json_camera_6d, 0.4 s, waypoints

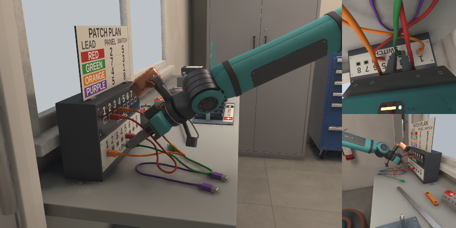R -97 71 786, -76 55 34, -22 27 -94, 14. Camera 349, -2 -96 -27
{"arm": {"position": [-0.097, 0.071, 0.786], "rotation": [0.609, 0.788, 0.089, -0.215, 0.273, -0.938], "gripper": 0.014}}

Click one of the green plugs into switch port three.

{"arm": {"position": [-0.106, 0.071, 0.788], "rotation": [0.610, 0.788, 0.089, -0.215, 0.273, -0.938], "gripper": 0.000}}
